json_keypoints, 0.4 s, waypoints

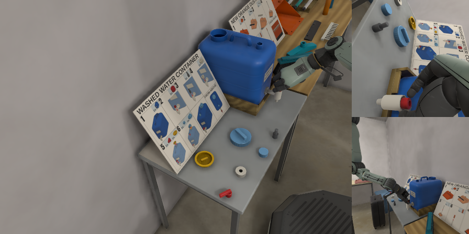R 486 -88 106, 56 -9 -82, 16 99 1, 15, tips 19 32 148, 20 81 150, 8 51 83, -13 50 75. Camera -21 787 935, 59 -38 -71, -62 -77 -10
{"arm": {"points": [418.5, -77.7, 205.1, 482.8, -105.2, 106.0, 488.5, -71.0, 106.3], "thumb": [19.2, 32.2, 148.1], "index": [20.2, 81.1, 150.2], "middle": [8.4, 50.8, 83.3], "ring": [-13.4, 50.2, 75.0]}}

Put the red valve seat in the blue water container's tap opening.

{"arm": {"points": [418.1, -79.2, 221.7, 482.3, -107.1, 122.6, 488.1, -72.1, 122.9], "thumb": [19.4, 32.6, 148.1], "middle": [8.2, 52.2, 89.8], "ring": [-13.4, 48.5, 79.9]}}
